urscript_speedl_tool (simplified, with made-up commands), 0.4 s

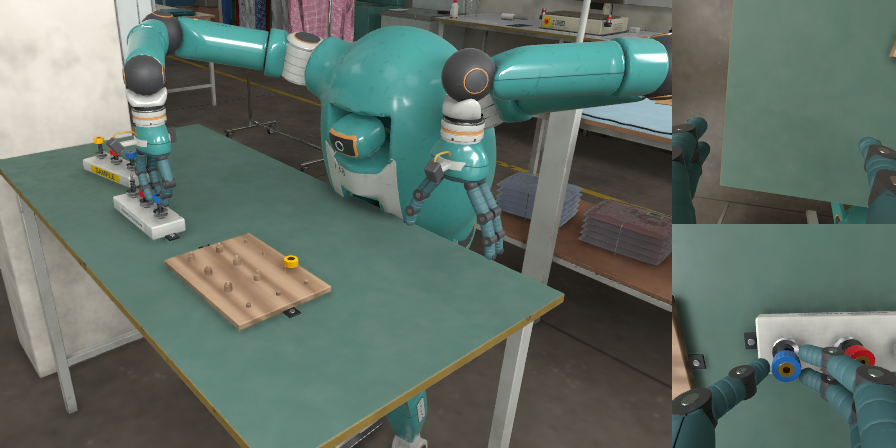R -340 454 1066, 0 100 0, -67 0 75, 24, tips 0 -21 145, 12 21 147, -12 21 147. L 182 391 801, 0 100 0, -74 0 67, 126, tips 0 75 145, 12 -74 147, -12 -74 147. Camera 531, 1 43 90, 100 -2 0

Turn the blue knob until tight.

right: speedl(in_tool([-0.003, 0.003, -0.001, 0.00, 0.00, -2.08]), a=5)
right: rq_move(203)
right: set_thumb([0.000, -0.003, 0.000])
right: set_index([0.000, 0.000, 0.000])
right: set_middle([0.000, 0.000, 0.000])
left: speedl(in_tool([0.000, 0.000, 0.000, 0.00, 0.00, 0.00]), a=5)
left: rq_move(0)
left: set_thumb([0.000, 0.000, 0.000])
left: set_index([0.000, 0.000, 0.000])
left: set_middle([0.000, 0.000, 0.000])
